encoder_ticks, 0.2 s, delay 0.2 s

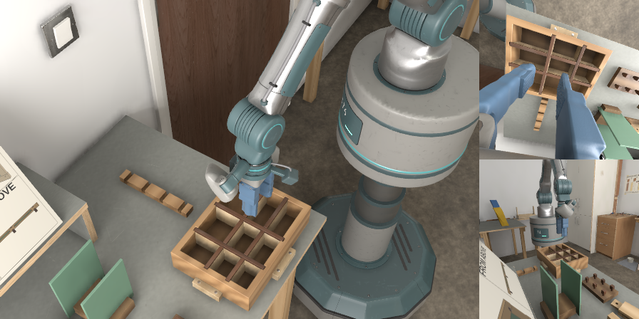R joints -34 35 105 -1 38 78, 479 304 178, 2 0 -100, 68 73 1, 40. Torso joints 279. Base. Camera 622 953 1151, -11 -62 -78, -98 18 0
1657,2452,3245,2040,2483,2935,40,279,0,0,2048

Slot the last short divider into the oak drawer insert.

1657,2430,3267,2040,2490,2935,40,279,0,0,2048
